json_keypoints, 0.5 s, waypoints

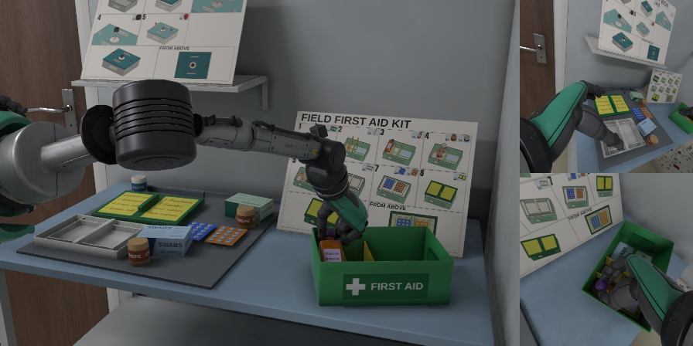R 354 -690 88, 32 39 -87, 30 -91 -29, 17, tips 14 31 123, 23 64 125, 6 62 125, -10 43 56, -22 42 51. L 439 34 289, -10 -83 -55, -98 17 -7, 96, tips 15 12 123, 21 -106 124, 4 -106 125, -13 -107 122, -28 -104 102. Base. Camera -598 -711 507, 94 16 -29, 16 -99 -1
{"right": {"points": [315.6, -736.1, 192.0, 348.3, -673.1, 93.6, 359.3, -706.3, 82.8], "thumb": [14.1, 31.5, 123.4], "index": [23.2, 63.7, 124.8], "middle": [6.0, 62.3, 125.1], "ring": [-10.2, 43.5, 55.6], "little": [-22.1, 42.2, 50.6]}, "left": {"points": [451.1, 133.2, 355.5, 381.5, 43.7, 285.4, 495.6, 24.0, 293.4], "thumb": [15.0, 12.0, 123.1], "index": [21.1, -105.6, 124.2], "middle": [4.0, -106.2, 125.3], "ring": [-12.6, -106.9, 121.5], "little": [-28.1, -104.4, 102.2]}, "base": [0.0, 0.0, 0.000]}

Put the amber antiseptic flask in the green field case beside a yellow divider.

{"right": {"points": [319.2, -736.0, 189.4, 350.9, -680.3, 87.3, 357.3, -700.3, 80.7], "thumb": [18.9, 63.7, 108.8], "index": [21.0, 47.4, 119.0], "middle": [5.2, 45.6, 117.1], "ring": [-10.4, 42.8, 55.7], "little": [-21.5, 41.7, 51.0]}, "left": {"points": [451.1, 133.6, 355.6, 381.6, 44.0, 285.5, 495.6, 24.3, 293.6]}}
